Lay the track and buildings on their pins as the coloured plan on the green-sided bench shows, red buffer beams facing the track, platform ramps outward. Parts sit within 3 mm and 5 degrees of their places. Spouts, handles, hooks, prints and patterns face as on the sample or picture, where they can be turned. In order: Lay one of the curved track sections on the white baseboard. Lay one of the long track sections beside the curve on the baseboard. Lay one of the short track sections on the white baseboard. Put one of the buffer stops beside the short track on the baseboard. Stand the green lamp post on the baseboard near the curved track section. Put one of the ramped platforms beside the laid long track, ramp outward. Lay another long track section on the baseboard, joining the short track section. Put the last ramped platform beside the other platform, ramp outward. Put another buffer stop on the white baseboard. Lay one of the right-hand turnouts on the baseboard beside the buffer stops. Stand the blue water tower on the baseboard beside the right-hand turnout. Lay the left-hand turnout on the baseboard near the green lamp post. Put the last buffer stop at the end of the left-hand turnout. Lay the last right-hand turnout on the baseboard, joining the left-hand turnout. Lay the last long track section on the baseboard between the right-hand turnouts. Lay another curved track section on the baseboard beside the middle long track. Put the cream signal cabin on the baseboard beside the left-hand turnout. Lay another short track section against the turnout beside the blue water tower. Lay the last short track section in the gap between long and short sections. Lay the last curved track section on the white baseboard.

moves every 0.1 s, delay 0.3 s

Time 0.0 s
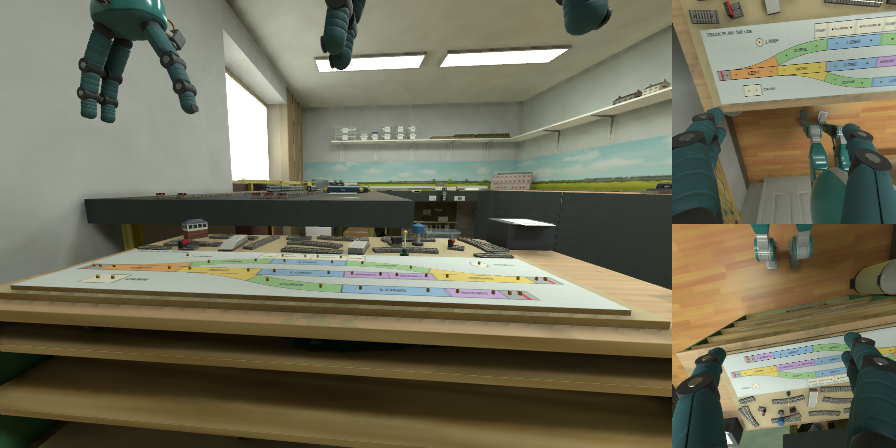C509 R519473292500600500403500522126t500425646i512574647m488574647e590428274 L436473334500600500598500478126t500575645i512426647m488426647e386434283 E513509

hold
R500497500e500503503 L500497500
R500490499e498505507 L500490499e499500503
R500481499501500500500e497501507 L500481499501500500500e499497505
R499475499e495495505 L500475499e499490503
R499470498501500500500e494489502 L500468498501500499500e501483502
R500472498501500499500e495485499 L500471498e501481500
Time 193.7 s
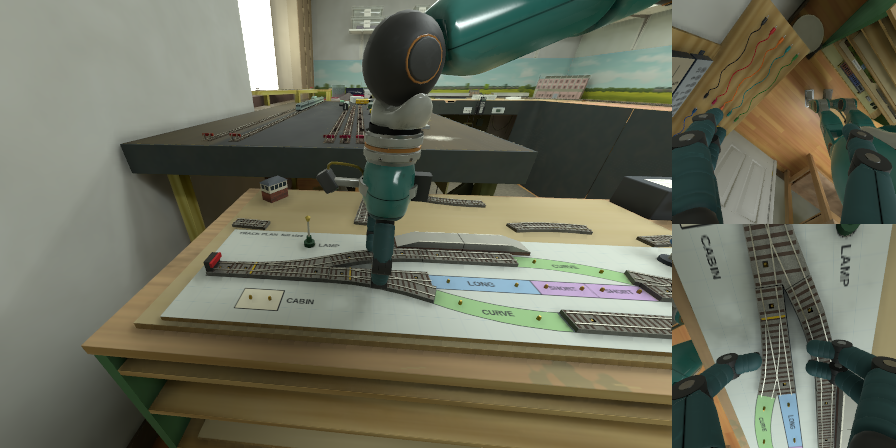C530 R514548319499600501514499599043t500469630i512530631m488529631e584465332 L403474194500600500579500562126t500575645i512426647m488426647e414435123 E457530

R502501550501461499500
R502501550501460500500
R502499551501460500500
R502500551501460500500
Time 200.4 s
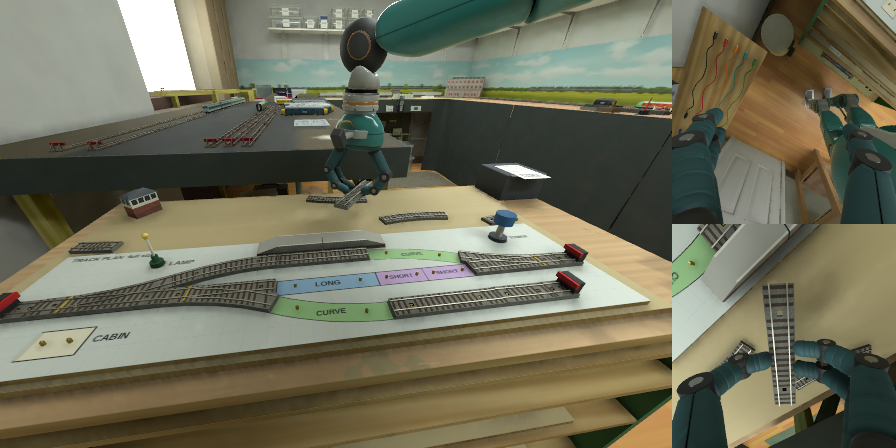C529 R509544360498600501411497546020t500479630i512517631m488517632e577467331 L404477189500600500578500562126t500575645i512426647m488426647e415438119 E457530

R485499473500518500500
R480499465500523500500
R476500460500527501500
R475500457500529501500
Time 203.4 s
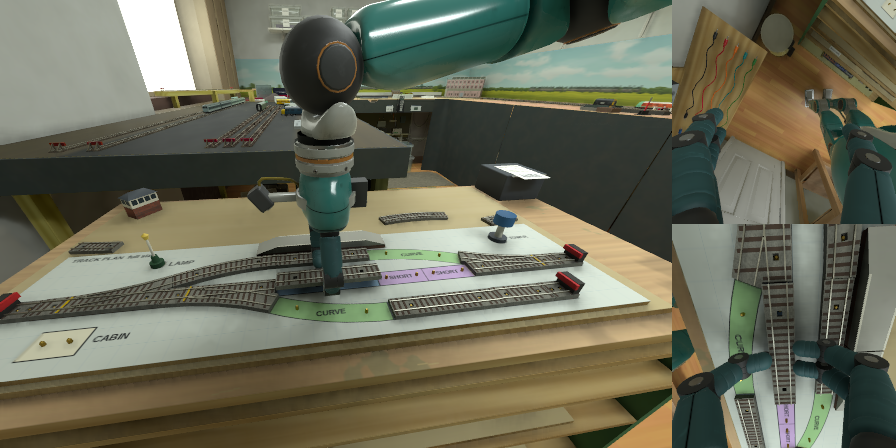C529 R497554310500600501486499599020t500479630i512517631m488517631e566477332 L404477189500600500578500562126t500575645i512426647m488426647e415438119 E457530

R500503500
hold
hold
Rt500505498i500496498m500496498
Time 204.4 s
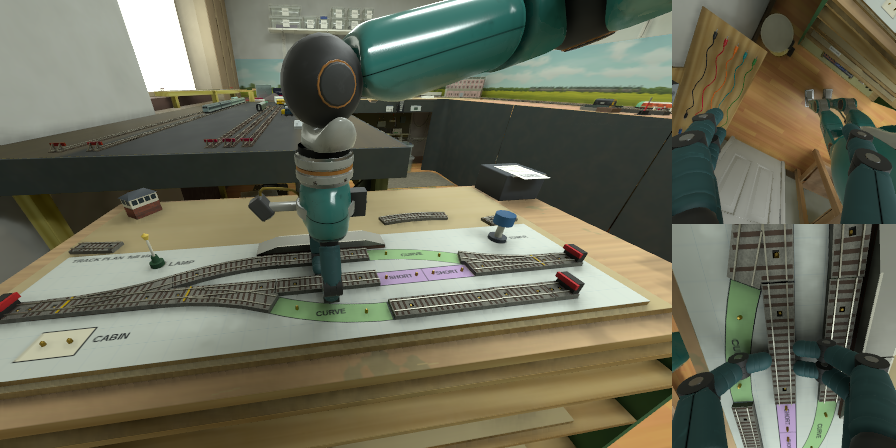C529 R497556310500600501486499599022t500479630i512517631m488517631e566479332 L404477189500600500578500562126t500575645i512426647m488426647e415438119 E457530

hold
Rt500500499i500501499
Rt500501500
R500496501e499494501
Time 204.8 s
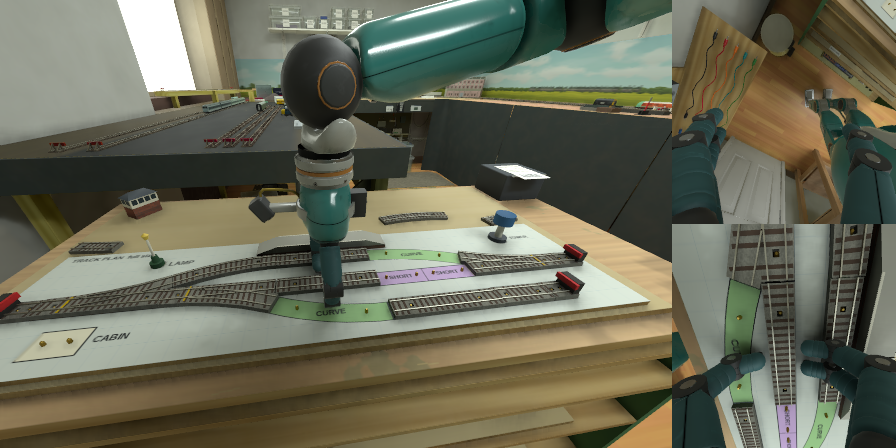C529 R497557310500600501486499599035t500473630i512525631m488525631e566479332 L404477189500600500578500562126t500575645i512426647m488426647e415438119 E457530

R500490501
R500485506m500499500
R501483514500501500500
R502486527
R504494538500502500500
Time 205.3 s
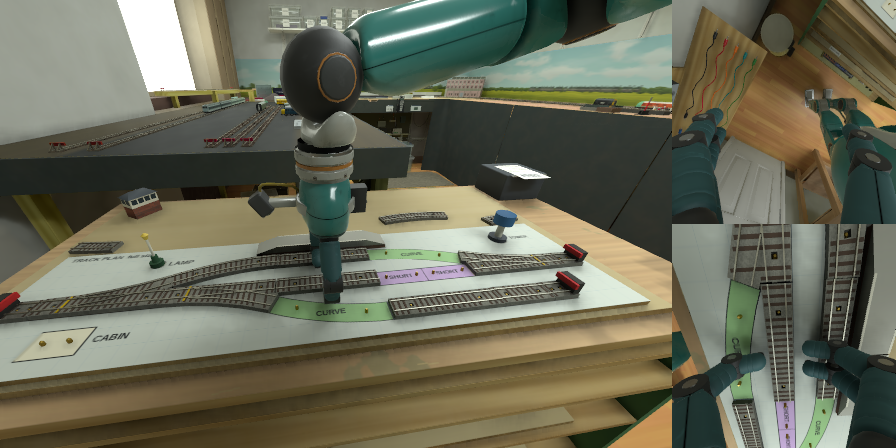C529 R497555310500600502487498599035t500474630i512525630m488526631e566476332 L404477189500600500578500562126t500575645i512426647m488426647e415438119 E457530

R504499546500503500500
R505500551500503500500
R505500553
R505500553501502500500
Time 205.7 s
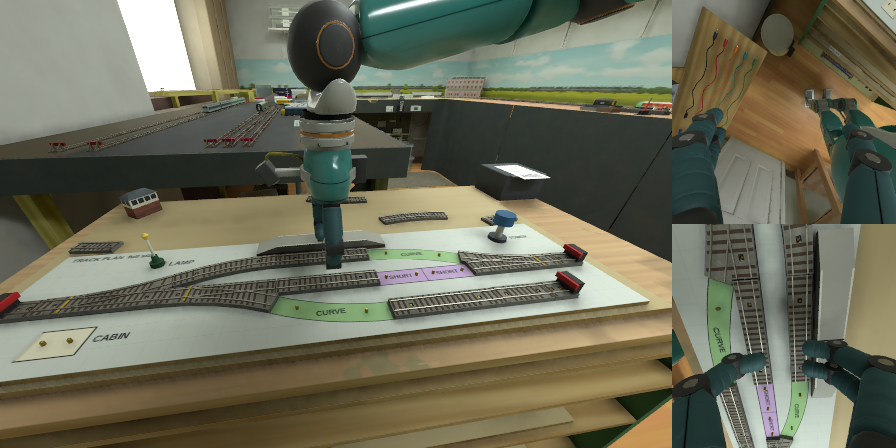C529 R498549321500600502488498599035t500474630i512525630m488525631e570472332 L404477189500600500578500562126t500575645i512426647m488426647e415438119 E457530

R505500553501503500500
R505500553501503500500
R505501552501503500500
R505500552501503500500e484502502
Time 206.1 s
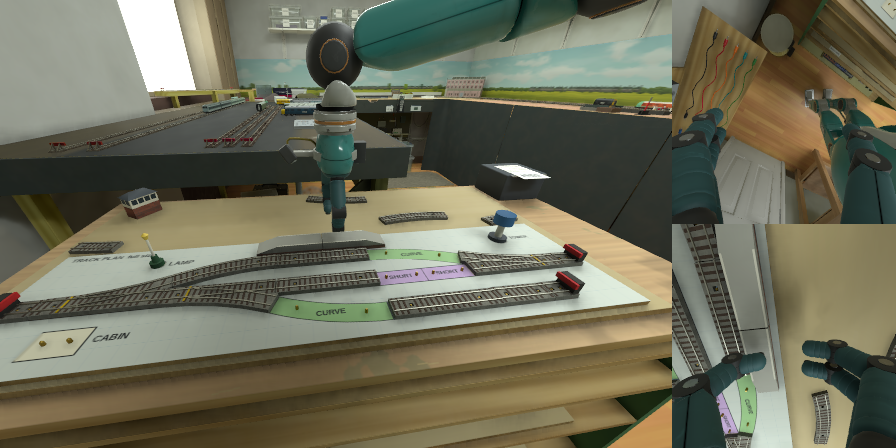C529 R499549340500600501491499600035t500474630i512525630m488525631e571471332 L404477189500600500578500562126t500575645i512426647m488426647e415438119 E457530

R505500550
R504499544501502500500
R504501533501502499500
R502500522
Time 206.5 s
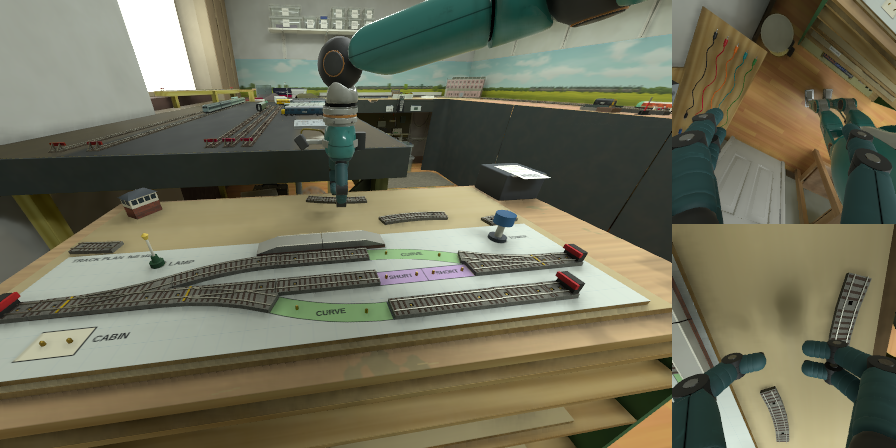C529 R501549363500600502496498600035t500474630i512525630m488525631e567473332 L404477189500600500578500562126t500575645i512426647m488426647e415438119 E457530

R501500512501501500500
R501500505
hold
R500500500
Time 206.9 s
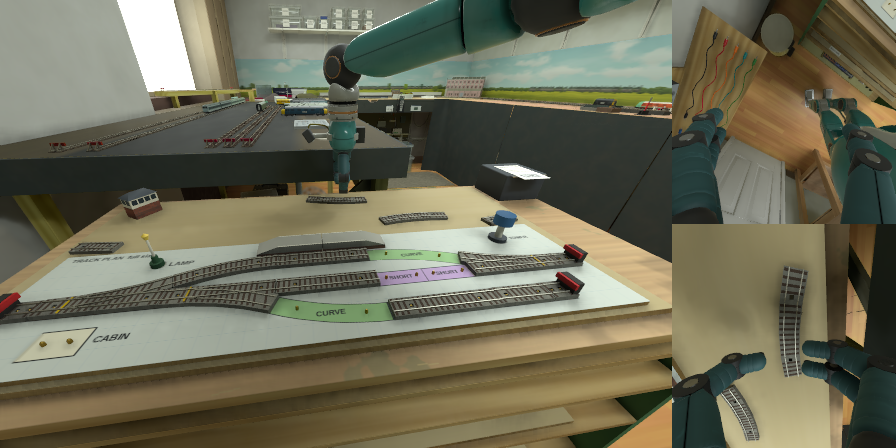C529 R503549381500600502499498600035t500474630i512525630m488525631e559475333 L404477189500600500578500562126t500575645i512426647m488426647e415438119 E457530

hold
hold
hold
R499500500
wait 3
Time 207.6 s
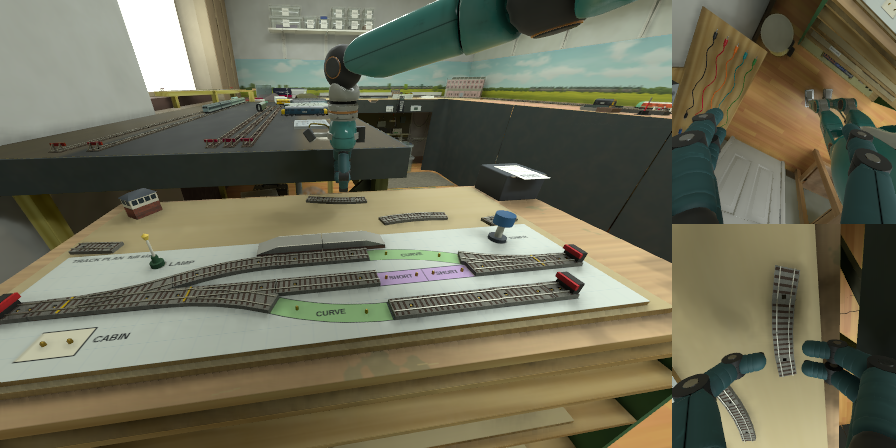C529 R503549382500600503499497600035t500474630i512525630m488525631e558475333 L404477189500600500578500562126t500575645i512426647m488426647e415438119 E457530

R499504501
R499508501
R499513501
R499515501
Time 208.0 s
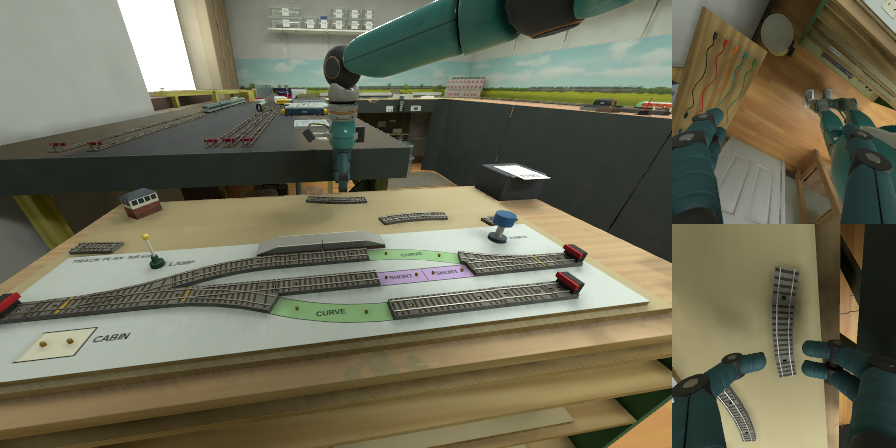C529 R502549382500600503499497600035t500474630i512525630m488525631e558475333 L404477189500600500578500562126t500575645i512426647m488426647e415438119 E457530

R499514500
R500512500
R500509500
R500507500
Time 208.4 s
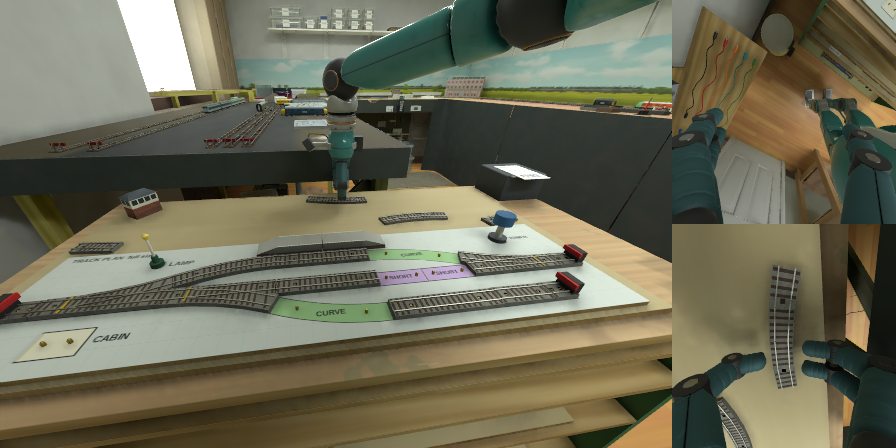C529 R502554383500600503499497600035t500474630i512525630m488525631e556478332 L404477189500600500578500562126t500575645i512426647m488426647e415438119 E457530

hold
R500501500
hold
hold
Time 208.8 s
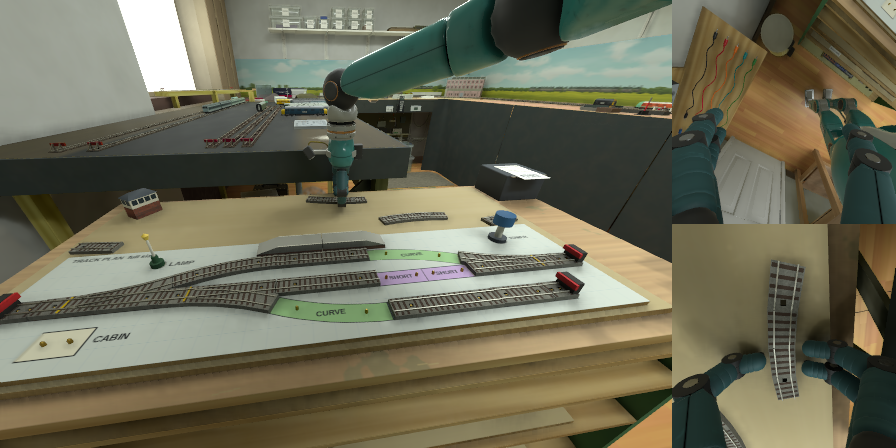C529 R502559383500600503499497600035t500474630i512525630m488525631e555481332 L404477189500600500578500562126t500575645i512426647m488426647e415438119 E457530

Rt500505500i500495500m500495500
hold
Rm500495500
Rt500503500i500495500m500495500
Ri500495500m500495500
Rt500502500m500495500
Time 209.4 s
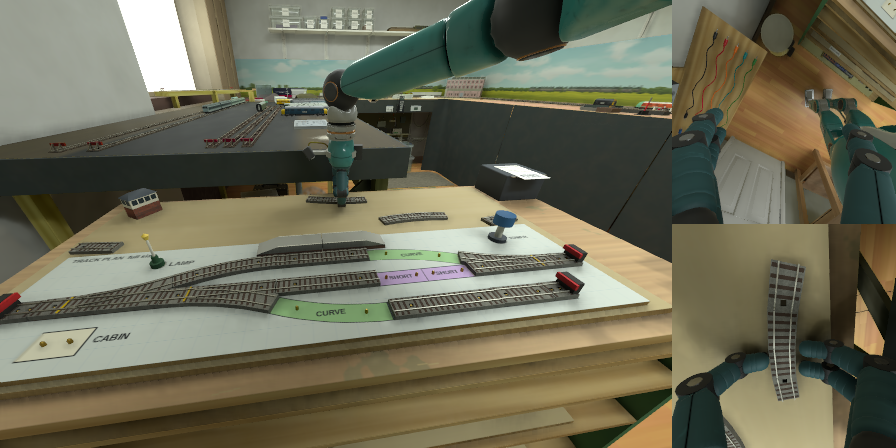C529 R502559383500600503499497600027t500478630i512522630m488521631e555481332 L404477189500600500578500562126t500575645i512426647m488426647e415438119 E457530

Rt500498500i500495501m500500499
Rt500501498i500499499m500499499
Rt500503498i500499499m500498499
Rt500505498i500499499m500497499
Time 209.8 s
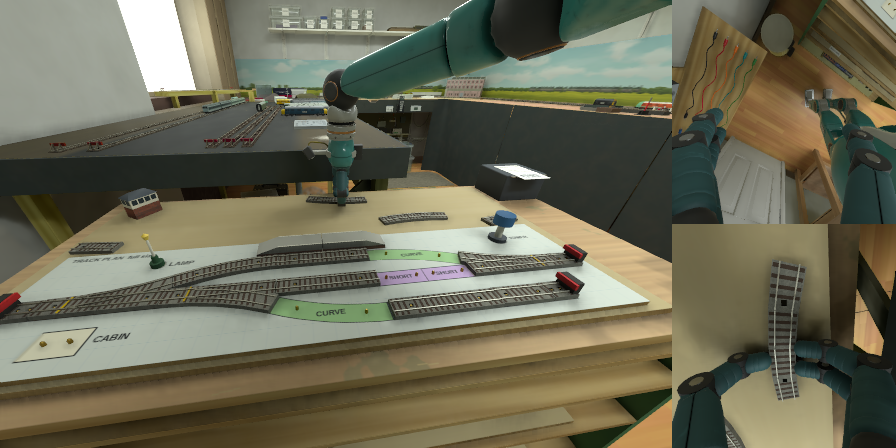C529 R502558383500600503499497600022t500479630i512518631m488517631e555481332 L404477189500600500578500562126t500575645i512426647m488426647e415438119 E457530

R500497500
R500492500i500497499m500496499
R500484496t500505498m500495498
R500477489i500495498
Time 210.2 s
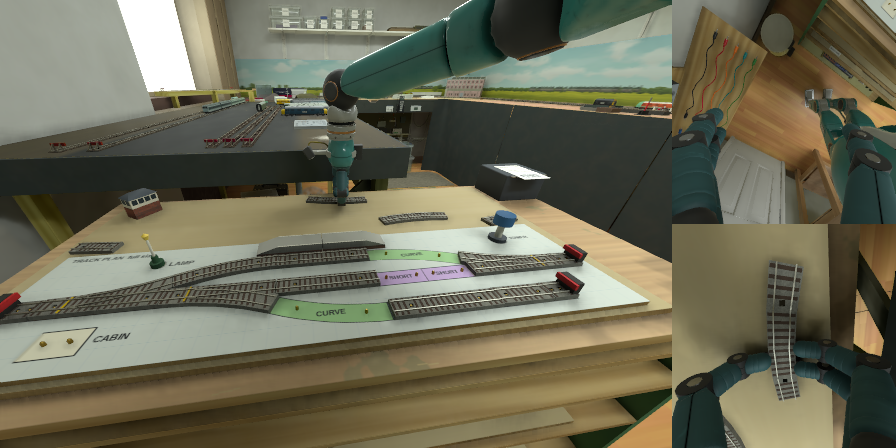C529 R502558382500600503499497600021t500479629i512517630m488517630e555481332 L404477189500600500578500562126t500575645i512426647m488426647e415438119 E457530

R501478480499501500500
R502487469t500507497i500494498m500494498e523485501
R503496459e526487499
R503499453e525489498
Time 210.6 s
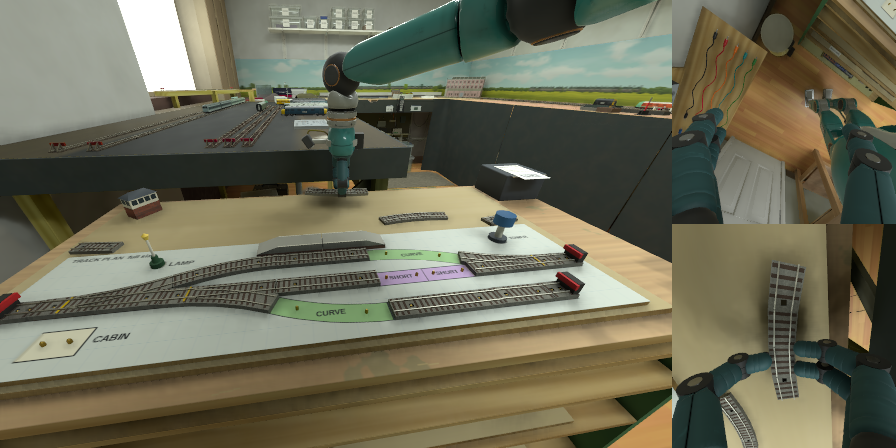C529 R502551379500600503499497600021t500479630i512517631m488517630e559477333 L404477189500600500578500562126t500575645i512426647m488426647e415438119 E457530

R503498450500501500500t500509496i500493497m500493497
R504501448
R503500449t500510495i500492496m500491496
R502500449
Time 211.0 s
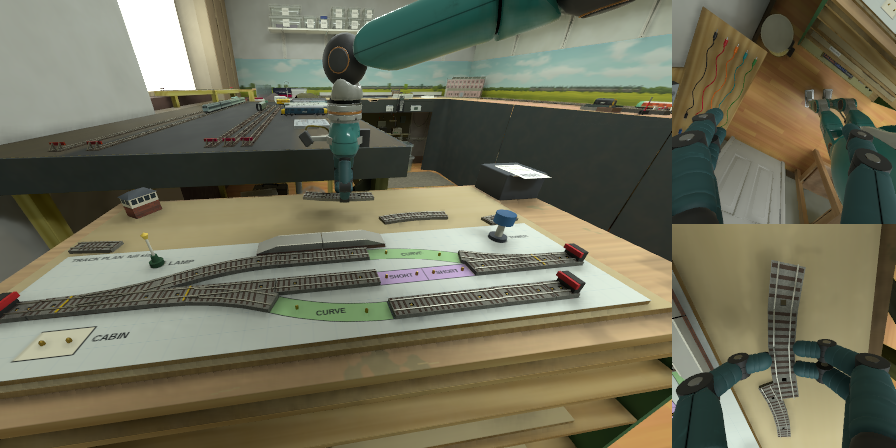C529 R504548361500600503500497600021t500479630i512517631m488517631e569471332 L404477189500600500578500562126t500575645i512426647m488426647e415438119 E457530

R503500449499501500500
R503500449
R503500450
R503500449
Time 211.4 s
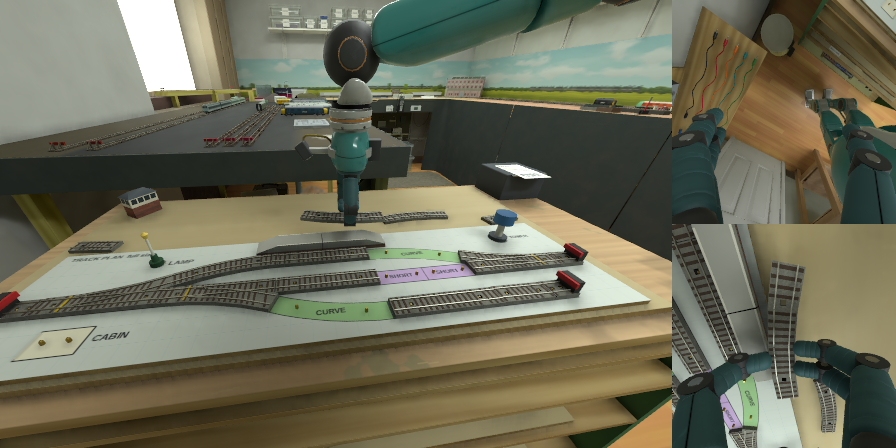C529 R505548339500600503501497600021t500479630i512517631m488517631e576469331 L404477189500600500578500562126t500575645i512426647m488426647e415438119 E457530

R503500453499501500500
R503500460e495502501
R502500469
R501499480
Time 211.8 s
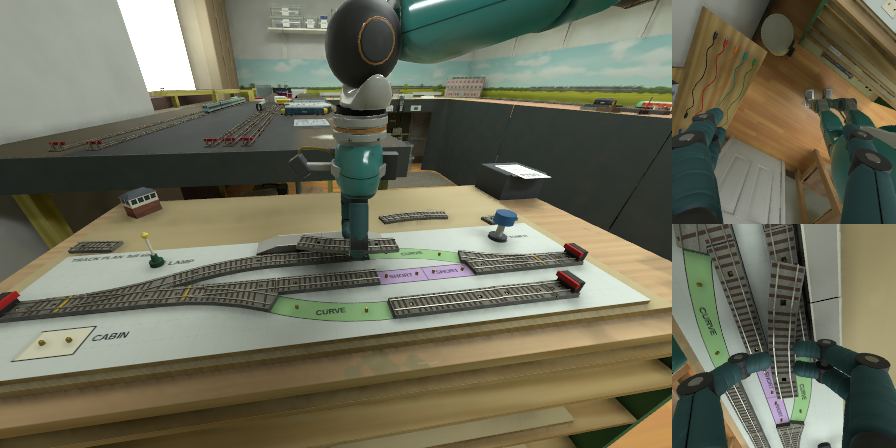C529 R507548317500600503502497600021t500479630i512517631m488517631e578469331 L404477189500600500578500562126t500575645i512426647m488426647e415438119 E457530

R501501489
hold
hold
hold
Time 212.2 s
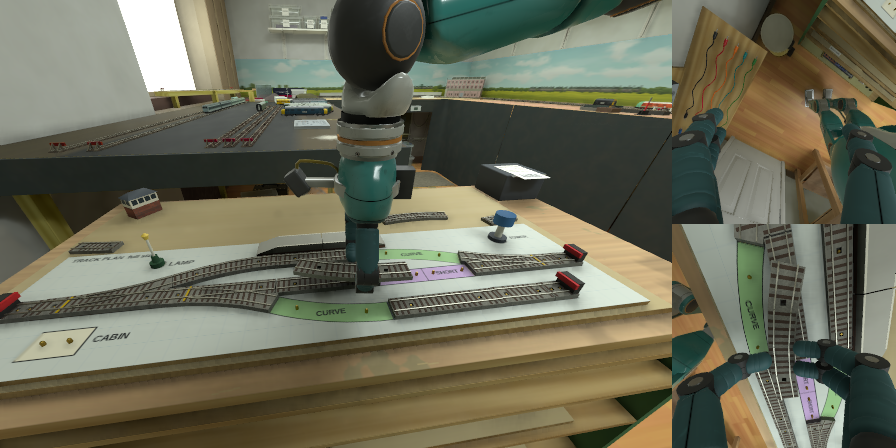C529 R508549306501600502503498600021t500479630i512517631m488517631e575471331 L404477189500600500578500562126t500575645i512426647m488426647e415438119 E457530

R497501496
R493502492499500500500
R487503486498499501500
R484505483498499501500
R487507487
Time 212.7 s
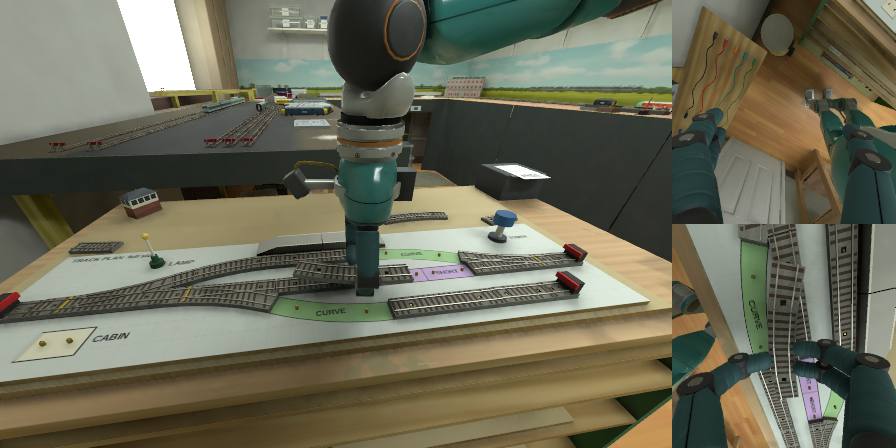C529 R508549305501600502503498600021t500479630i512517631m488517631e575472331 L404477189500600500578500562126t500575645i512426647m488426647e415438119 E457530

R493509493499500500500
R498510497
R500509499
R500507500
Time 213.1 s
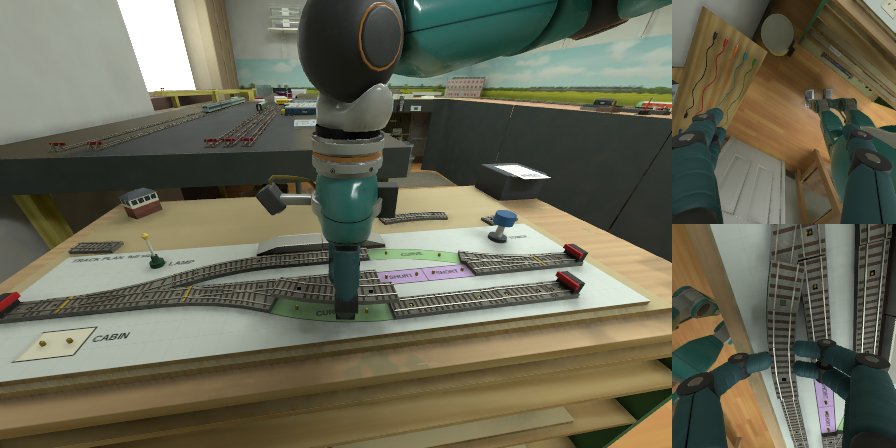C529 R503551299500600500502500600021t500479630i512517631m488517631e568476332 L404477189500600500578500562126t500575645i512426647m488426647e415438119 E457530

R500506500
R500505500t500511494i500491495
R500504500
hold
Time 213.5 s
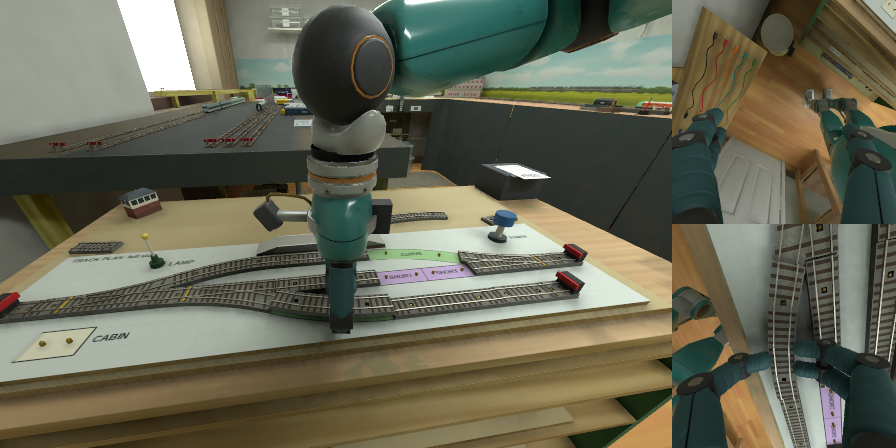C529 R502555298500600499502501600021t500479630i512517631m488517631e567479332 L404477189500600500578500562126t500575645i512426647m488426647e415438119 E457530

R500501500
hold
hold
Rt500506498i500495498m500495498
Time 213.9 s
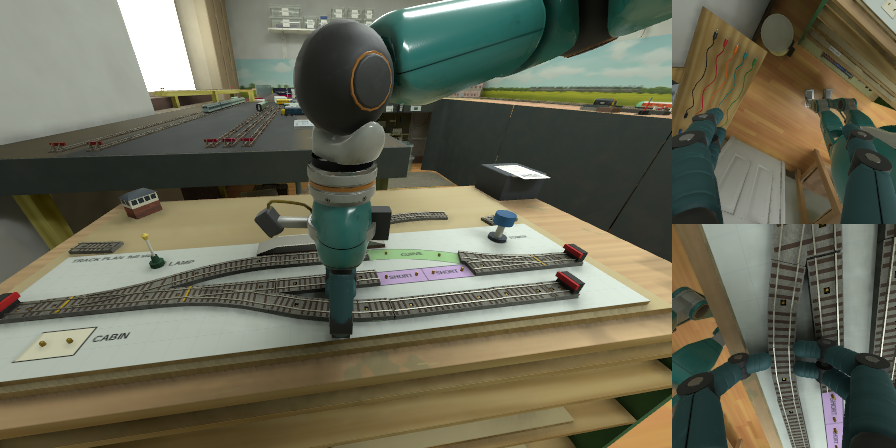C529 R502556298500600499502501600021t500479630i512517631m488517631e567480332 L404477189500600500578500562126t500575645i512426647m488426647e415438119 E457530

Rt500500501i500499500m500499500
Rt500498500i500502500m500501500
Rt500497500i500503500m500503500
Rt500495500i500505500m500505500
Rt500494500i500508500m500508500
Rt500496499
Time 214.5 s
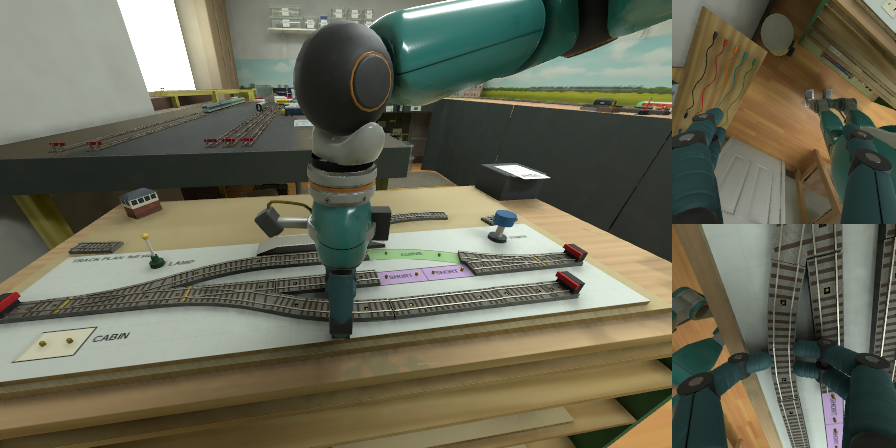C529 R502556298500600499502501600021t500479630i512517631m488517631e567480332 L404477189500600500578500562126t500575645i512426647m488426647e415438119 E457530

Rt500498499
hold
Rt500501500
hold
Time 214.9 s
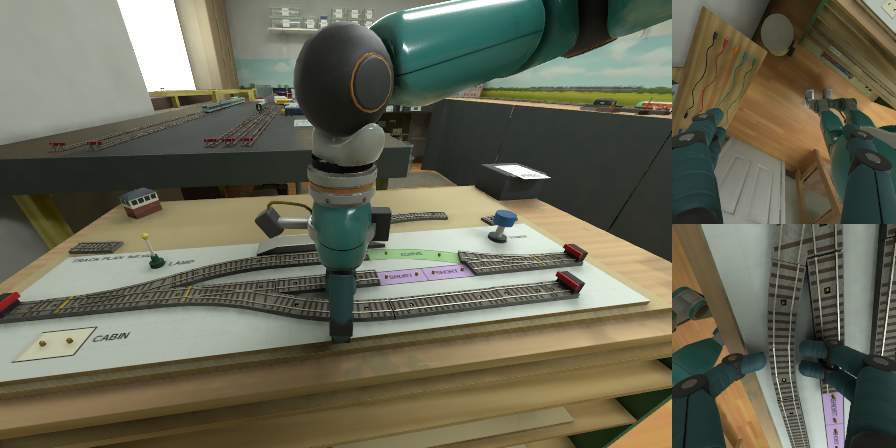C529 R502556298500600499502501600033t500473630i512524631m488523631e567480332 L404477189500600500578500562126t500575645i512426647m488426647e415438119 E457530

hold
R500497500
R500492500
R500483500
R500475500
R500475500
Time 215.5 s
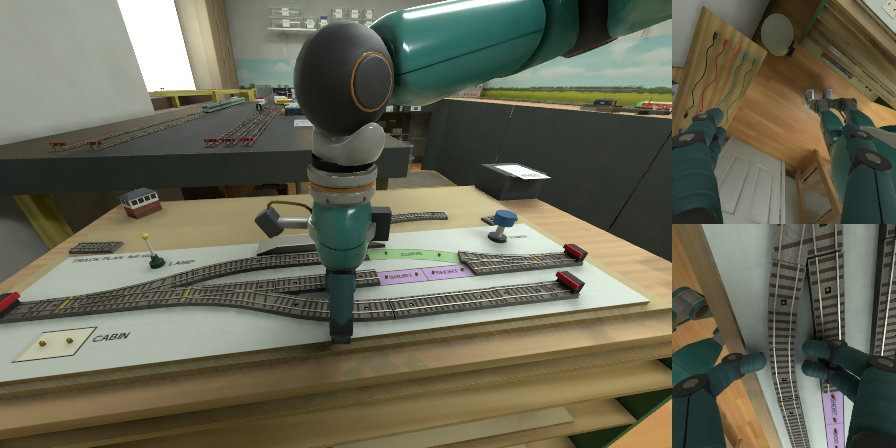C529 R502556298500600499502501600035t500474630i512526631m488525631e567480332 L404477189500600500578500562126t500575645i512426647m488426647e415438119 E457530

R500483500e500487501
R499492500
R500497500
hold
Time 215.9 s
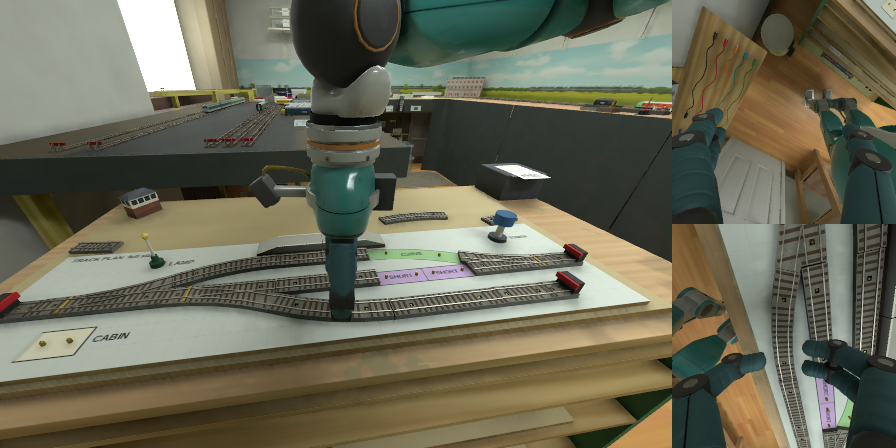C529 R502548298500600499502501600035t500474630i512526631m488525631e568475332 L404477189500600500578500562126t500575645i512426647m488426647e415438119 E457530

hold
hold
B502502504
B507509514
B515517527
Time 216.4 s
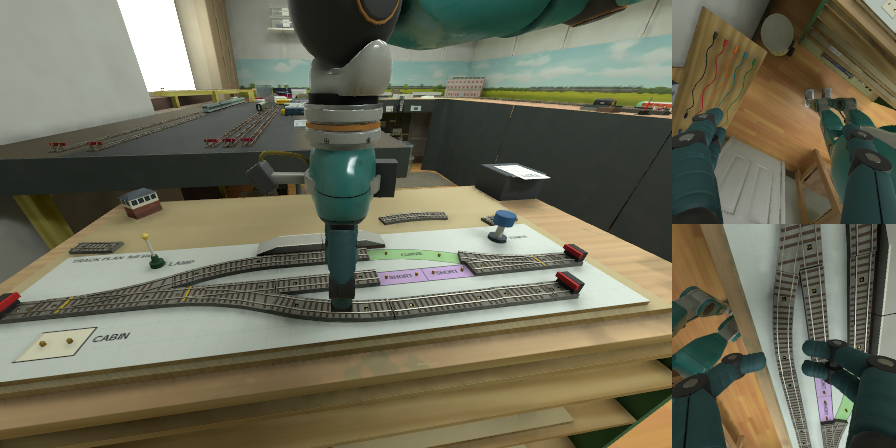C529 R502545298500600499502501600035t500474630i512526631m488525631e567473332 L404477189500600500578500562126t500575645i512426647m488426647e415438119 E457530

B521525539
R496500500 B524530547
B524530548
B522527543
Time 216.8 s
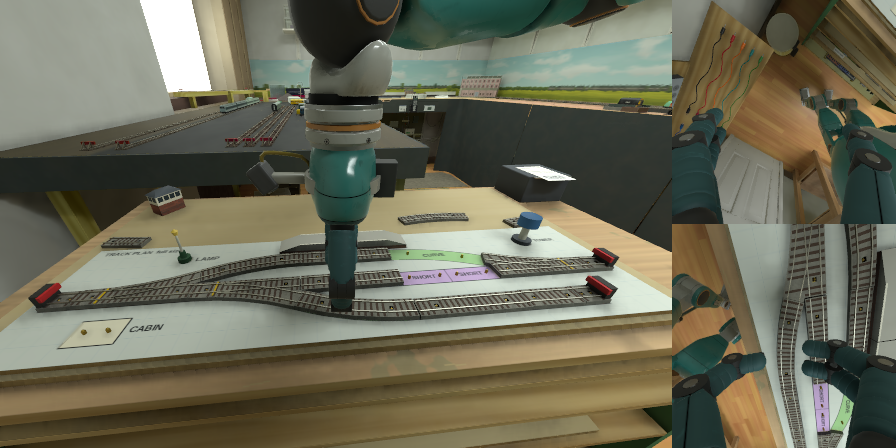C530 R495551301499600499500501600035t500474630i512526631m488525631e563479336 L400482191500600500577500564126t500575645i512426647m488426647e411444122 E457530

B518521534
B511513521
B505506510
B509507515
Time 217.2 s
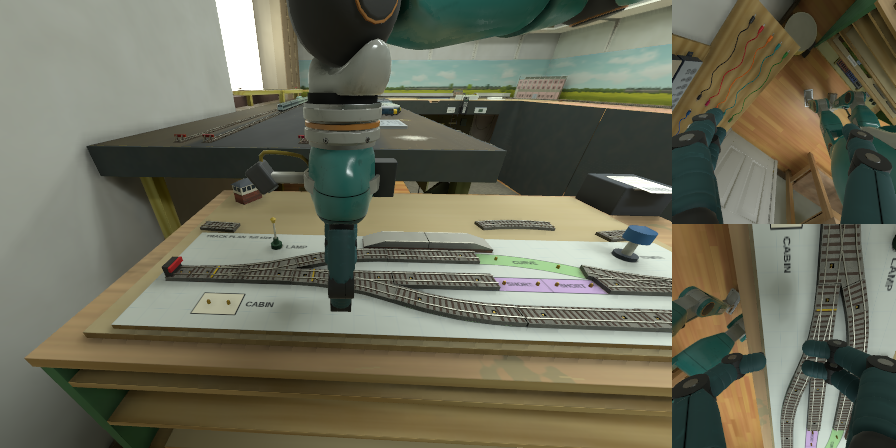C530 R501547294500600499501501600035t500474630i512526631m488525631e570475329 L404479185500600500578500563126t500575645i512426647m488426647e415440116 E457530

B520514532
B530523549
B535528556
B535528554
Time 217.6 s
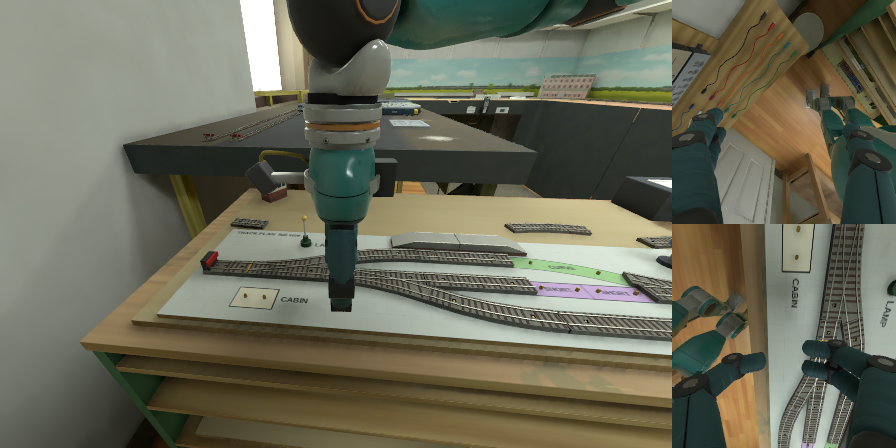C530 R499545300499600499501501600035t500474630i512526631m488525631e566473334 L403477191500600500578500563126t500575645i512426647m488426647e412438122 E457530

B528521542
B515512524
hold
hold
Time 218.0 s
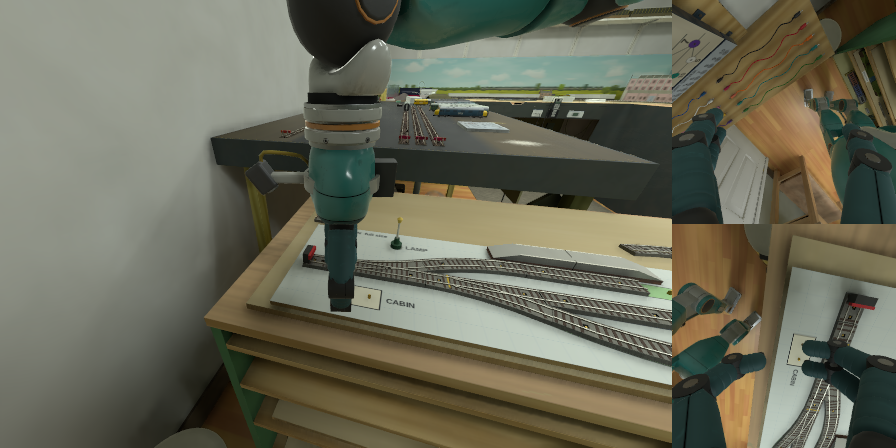C531 R499547298500600499502501600035t500474630i512526631m488525631e566475332 L401479190501600499578500562126t500575645i512426647m488426647e413440119 E457530

hold
hold
hold
hold
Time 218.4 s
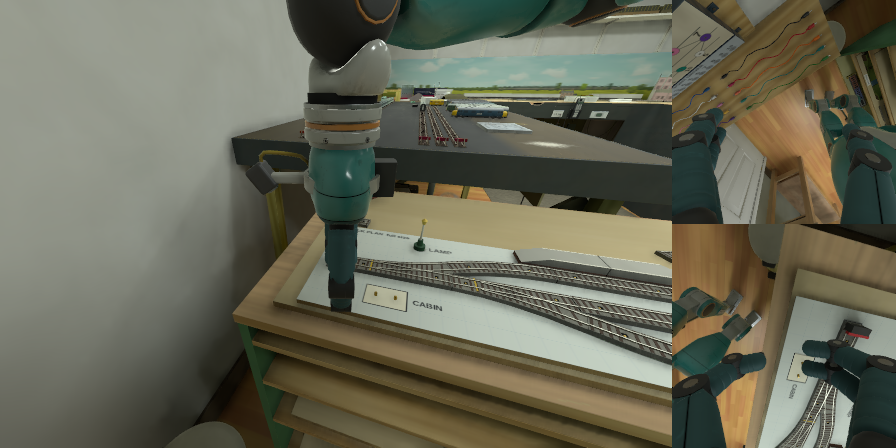C530 R502546301500600499503501600035t500474630i512526631m488525631e568474335 L404478193500600500579500561126t500575645i512426647m488426647e413439122 E457530

hold
hold
hold
hold
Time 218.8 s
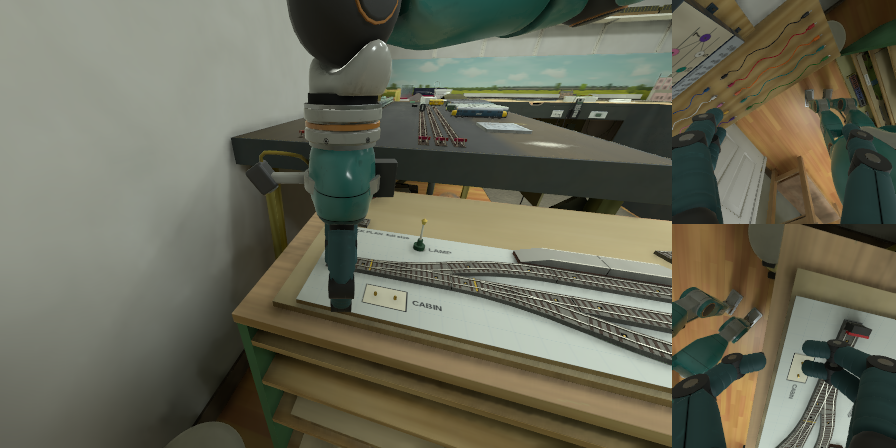C530 R502546301500600499503501600035t500474630i512526631m488525631e568474334 L403479193500600500579500561126t500575645i512426647m488426647e413439122 E457530

R500495501
R501491504500499500500
R502491512500497500500
R504493522500495500500
